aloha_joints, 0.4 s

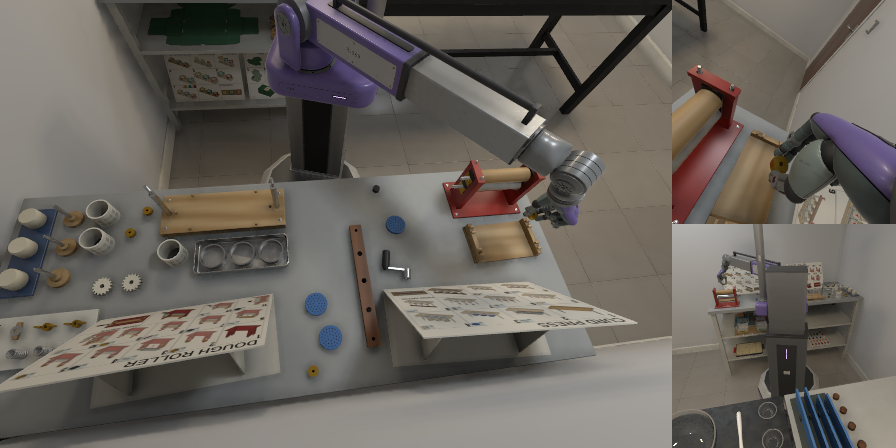R joints -54 94 261 20 -78 -43, 446 667 1025, -5 -21 -98, -12 97 -20, 16, tips 15 29 122, 23 60 122, 7 61 123, -8 29 64, -17 31 56. Torso joints 696. Base. Camera 903 176 1705, -44 -1 -90, -16 98 7
[-0.945, 1.636, 0.261, 0.351, -1.354, -0.747, 0.18, 0.015, 0.029, 0.122, 0.023, 0.060, 0.122, 0.007, 0.061, 0.123, -0.008, 0.029, 0.064, -0.017, 0.031, 0.056, 0.696, 0.000, 0.000, 0.000]

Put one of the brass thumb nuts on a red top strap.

[-0.975, 1.650, 0.255, 0.420, -1.384, -0.881, 0.01, 0.018, 0.049, 0.115, 0.022, 0.049, 0.120, 0.006, 0.053, 0.119, -0.008, 0.029, 0.063, -0.016, 0.031, 0.058, 0.696, 0.000, 0.000, 0.000]
